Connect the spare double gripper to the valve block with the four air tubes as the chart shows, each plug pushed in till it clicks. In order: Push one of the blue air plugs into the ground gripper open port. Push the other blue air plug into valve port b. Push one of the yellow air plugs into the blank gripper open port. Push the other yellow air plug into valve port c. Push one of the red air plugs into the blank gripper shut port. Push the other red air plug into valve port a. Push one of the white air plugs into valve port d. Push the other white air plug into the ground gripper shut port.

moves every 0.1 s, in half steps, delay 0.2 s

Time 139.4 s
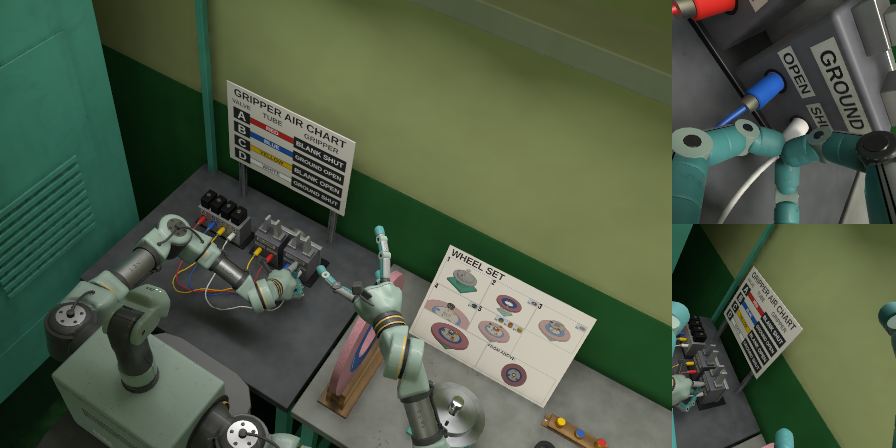C549 R539760447471507595595487530142t500418647i571541647m429541647e572799338 L509895528539561569530420553003t500507630i511498634m489496634e427824505

L492490490t500513502i509491499m491492499
L493478492
L488462492m496498501e496472508
L472436489494502502500i502498501
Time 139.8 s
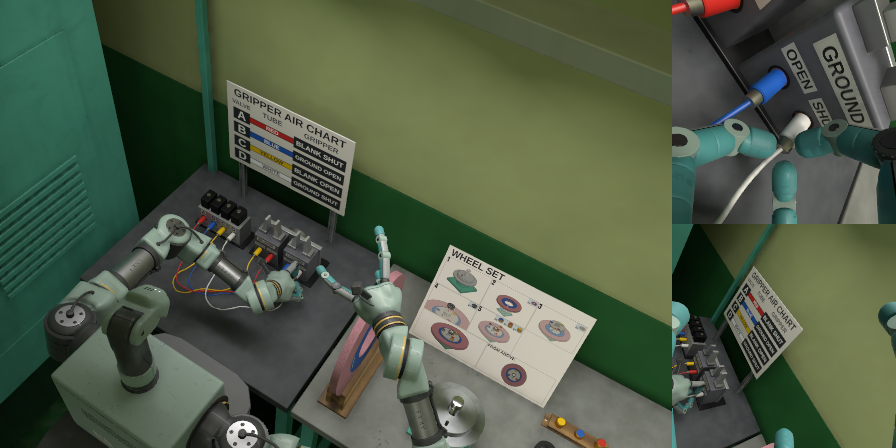C549 R539759447471507595595487530142t500418647i571541647m429541647e572799339 L508894526539561569530420553024t500521633i517491632m483490632e426824505

L449414485488502507500
L425400483477504513500i500500501
L406396482470504517500
L400400484468504518500i499501500
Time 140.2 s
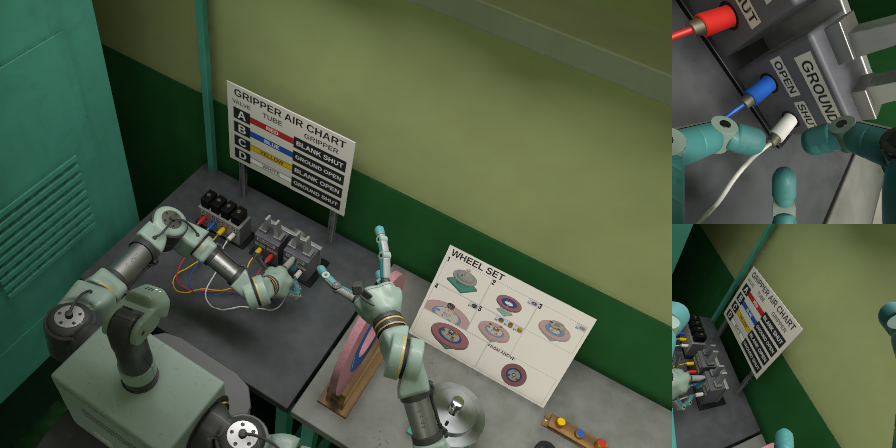C549 R539760447471507595595487530142t500418647i571541647m429541647e572799338 L503884525538564567532423555029t500522632i520488633m480489633e420813509

L405410484468504518500
L425428487476502515500
L447448490481502511500
L470470494
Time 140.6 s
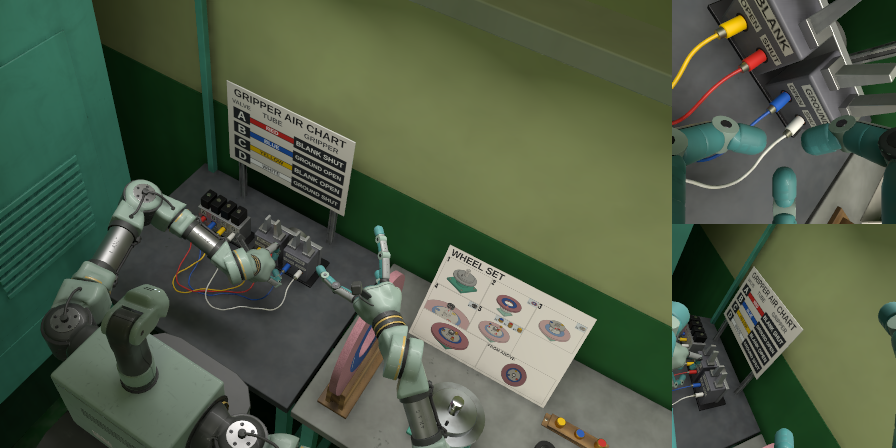C549 R539760447471507595595487530142t500418647i571541647m429541647e572799338 L488869522533577554540437566028t500522632i519489633m480489633e406797513

hold
hold
hold
hold
